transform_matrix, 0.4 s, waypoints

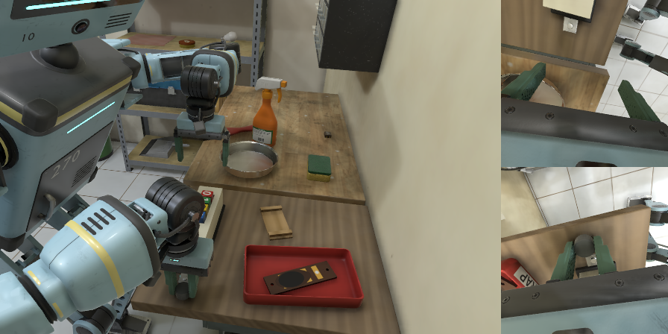R 464 -223 21, -1 -1 -100, -100 -8 1, 28. L 388 112 100, 0 0 -100, -100 -9 0, 110. Base. Camera 655 -587 563, -16 82 -55, 97 22 4
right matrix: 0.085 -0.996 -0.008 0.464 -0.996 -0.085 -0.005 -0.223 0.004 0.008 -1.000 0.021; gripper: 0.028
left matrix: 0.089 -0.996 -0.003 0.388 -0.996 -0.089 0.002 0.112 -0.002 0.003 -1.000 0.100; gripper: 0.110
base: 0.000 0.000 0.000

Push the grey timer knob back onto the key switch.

right matrix: 0.084 -0.996 -0.008 0.463 -0.996 -0.084 -0.005 -0.213 0.004 0.008 -1.000 0.113; gripper: 0.018
left matrix: 0.089 -0.996 -0.004 0.388 -0.996 -0.089 0.003 0.112 -0.003 0.004 -1.000 0.099
